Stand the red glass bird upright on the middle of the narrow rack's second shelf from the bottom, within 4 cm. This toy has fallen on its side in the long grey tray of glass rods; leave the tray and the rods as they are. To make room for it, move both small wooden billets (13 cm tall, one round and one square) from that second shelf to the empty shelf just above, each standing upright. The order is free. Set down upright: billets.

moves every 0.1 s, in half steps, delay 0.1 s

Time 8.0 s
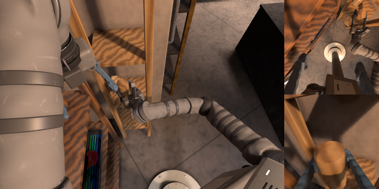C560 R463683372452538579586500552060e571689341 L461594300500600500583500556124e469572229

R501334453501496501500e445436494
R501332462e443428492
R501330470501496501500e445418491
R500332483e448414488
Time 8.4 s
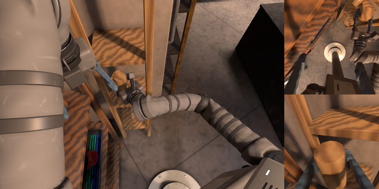C560 R464656365450537579585500553060e563679340 L461594300500600500583500556124e469572229

R500332497500496503500e449414484
R496340521e449420478
R489350551e456422477
R480376584503500503500e461432476
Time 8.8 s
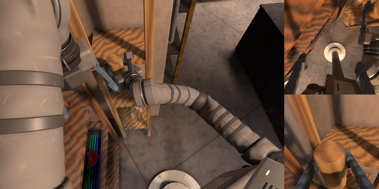C560 R463630366449537577584501555060e554665338 L461594300500600500583500556124e469572229

R469406615504502501500e466444475
R461440638504504501500e467456474
R454468651504502499500e467458471
R451488651e470454471
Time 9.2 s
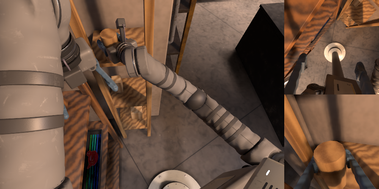C560 R458614384450537578585501553060e547653334 L461594300500600500583500556124e469572229

R450502641503496500500e474444469
R452512624501496501500e474436464
R455518607499494501500e473424457
R460524581e477416452
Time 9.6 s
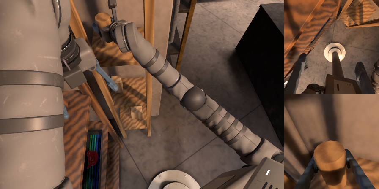C560 R450615407450538578584500554060e542643328 L461594300500600500583500556124e469572229

R465528558e484406451
R472524531e494416458
R482516513e497444472
Re500472486
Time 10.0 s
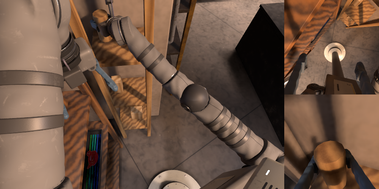C560 R445619417448538577583501556060e539629320 L461594300500600500583500556124e469572229

hold
hold
hold
R500498500
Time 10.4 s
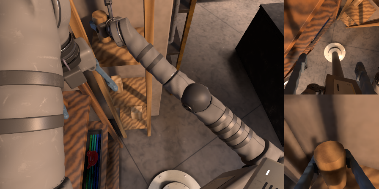C560 R444619417448537577583500556060e539624318 L461594300500600500583500556124e469572229

Re499506501
Re500508503
Re499510504
Re499510504
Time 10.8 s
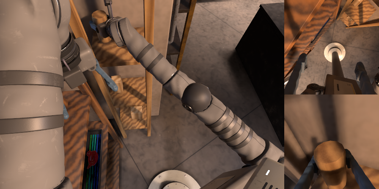C560 R444619417448537577583500556060e539624318 L461594300500600500583500556124e469572229

Re499510504
R500500500e497518506
R501512501e493552518
R501524501e492576526
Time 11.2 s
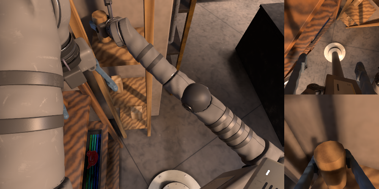C560 R444619417448537577583500556060e539624318 L461594300500600500583500556124e469572229

R501530501e493574524
R500526500
hold
hold
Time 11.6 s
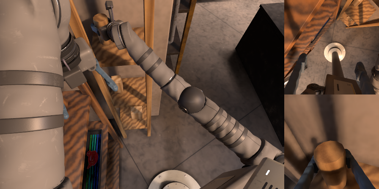C560 R445624417448537577583500556060e538635322 L461594300500600500583500556124e469572229

hold
hold
R501500499
hold
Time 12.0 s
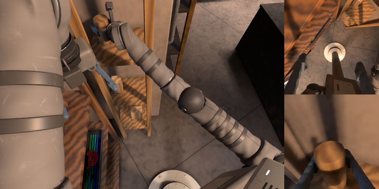C560 R444624417448537577583500556060e538636322 L461594300500600500583500556124e469572229

hold
R500498500
hold
hold
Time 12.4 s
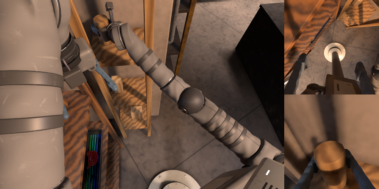C560 R445624417448538577583500556060e538637322 L461594300500600500583500556124e469572229

hold
R500500500500500500540
R500500500500500500540
R500500500500500500540
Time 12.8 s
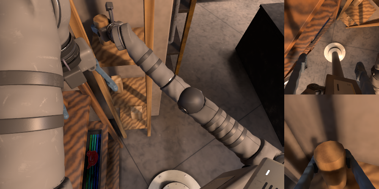C560 R444624417448537577583500556060e538637322 L461594300500600500583500556124e469572229

R500500500500500500540
R500500500500500500540
R500502500500500500540
hold
